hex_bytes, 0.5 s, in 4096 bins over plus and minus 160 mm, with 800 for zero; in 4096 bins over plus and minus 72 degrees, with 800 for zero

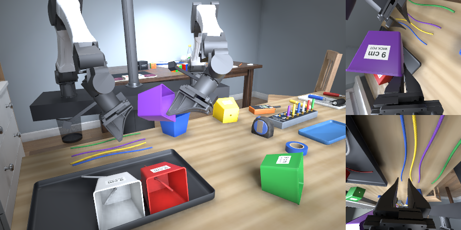R -180 306 664, 50 86 11, -33 6 94, 24. L -15 222 647, -60 73 -33, 24 55 80, 1. Camera 364, -1 34 94, 100 3 0

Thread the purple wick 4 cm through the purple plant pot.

7F4A4292269F79E68EAD18347FB80F7FE81D7E3FFF
